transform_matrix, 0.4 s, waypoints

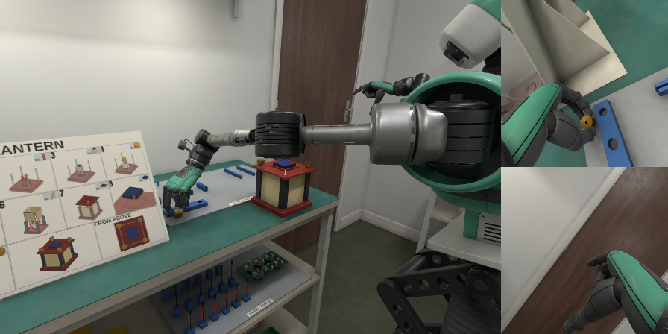R 564 -382 329, 65 0 -76, 76 -1 65, 72, tips 16 -12 123, 15 106 123, 6 44 74, -10 40 66, -21 39 59. L 623 441 32, 0 0 -100, 19 -98 0, 18, tips 16 -28 124, 24 -61 125, 7 -62 126, -10 -41 57, -22 -41 52. Base. Camera -97 763 416, 74 -60 -30, -62 -78 4
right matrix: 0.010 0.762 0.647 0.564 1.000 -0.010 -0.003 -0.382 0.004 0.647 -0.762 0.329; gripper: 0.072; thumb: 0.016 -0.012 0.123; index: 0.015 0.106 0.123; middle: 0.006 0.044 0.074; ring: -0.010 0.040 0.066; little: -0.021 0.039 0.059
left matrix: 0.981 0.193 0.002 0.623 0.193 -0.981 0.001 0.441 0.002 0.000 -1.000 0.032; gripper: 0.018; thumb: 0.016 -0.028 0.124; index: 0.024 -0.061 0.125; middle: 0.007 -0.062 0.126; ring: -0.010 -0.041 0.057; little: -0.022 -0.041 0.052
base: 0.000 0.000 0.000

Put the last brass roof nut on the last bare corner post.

left matrix: 0.994 0.105 0.004 0.608 0.105 -0.994 -0.007 0.415 0.003 0.008 -1.000 0.073; gripper: 0.004; thumb: 0.017 -0.042 0.120; index: 0.023 -0.056 0.123; middle: 0.006 -0.055 0.123; ring: -0.010 -0.042 0.056; little: -0.021 -0.041 0.052
